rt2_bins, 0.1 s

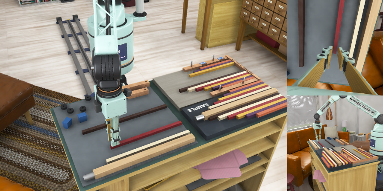R 910 -260 61, 0 0 -100, 100 8 0, 20. Camera 1735 -456 927, -74 29 -61, 37 93 0

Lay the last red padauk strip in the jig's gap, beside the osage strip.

0 128 128 124 128 129 128 226
